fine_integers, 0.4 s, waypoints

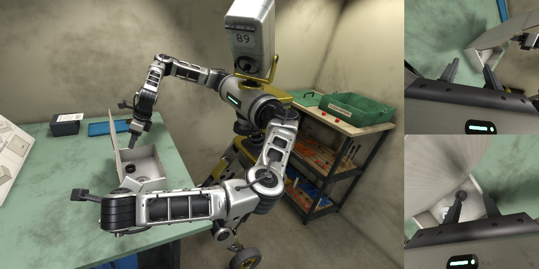R 506 -82 118, 32 -12 -94, -36 -93 -1, 49. L 561 230 148, 1 -77 -64, -64 -50 59, 56. Base. Camera 530 660 599, -35 -78 -52, -93 37 7
50640,-8158,11798,29831,-5627,5345,4940,56124,22994,14837,21580,-7706,3719,5614,0,0,0

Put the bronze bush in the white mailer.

50422,-11189,11778,28206,-9874,4979,4940,56120,23001,14843,21582,-7705,3720,5614,4,9,3
